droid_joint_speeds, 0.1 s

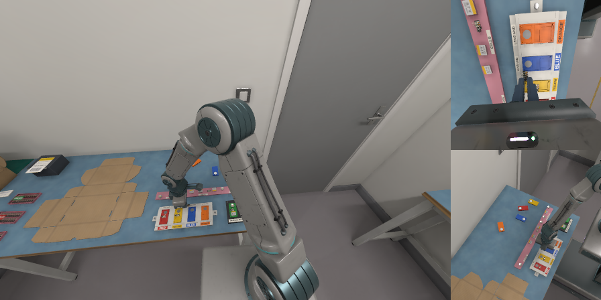R joints -30 34 20 118 -22 31 -28, 362 321 59, 0 0 -100, -100 -8 -1, 6. Torso joints 537. Base. Camera 6 146 734, 73 -4 -68, -5 -100 0

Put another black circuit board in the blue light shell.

[-0.23, 0.02, -0.19, 0.28, -0.07, -0.34, 0.36, 0.94, 0.000, 0.000, 0.000, 0.00]
